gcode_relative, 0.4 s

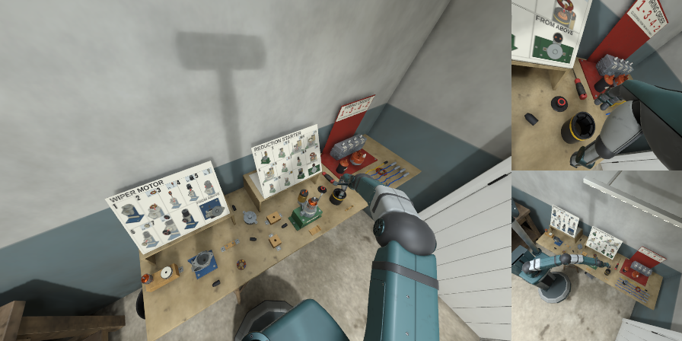R 624 481 196, 0 0 -100, 78 63 0, 87, tips 15 -4 124, 24 98 125, 6 98 125. Base. Head 62 50. Camera -26 241 961, 30 57 -76, 88 -47 0

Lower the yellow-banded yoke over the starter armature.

G91 G1 X0.0 Y0.0 Z0.0 A0.0 B0.0 C0.0 S87.7
M100 (base) 59.9 0.1 0.2
